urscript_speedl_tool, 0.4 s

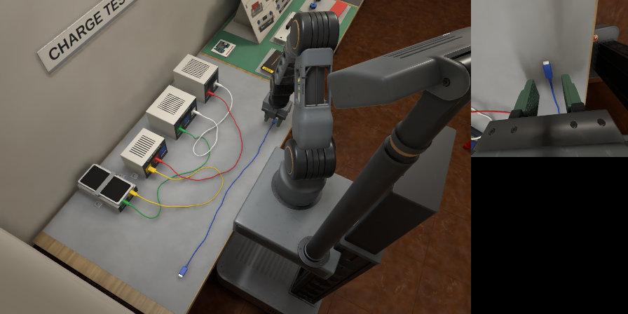R 188 1016 795, -1 100 0, 88 1 -47, 40. Base. Camera 1050, 3 85 52, 100 -4 0

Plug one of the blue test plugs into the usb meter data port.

speedl(in_tool([0.000, 0.002, 0.049, 0.00, 0.00, 0.00]), a=5)
rq_move(195)
set_base([0.000, 0.000, 0.000])
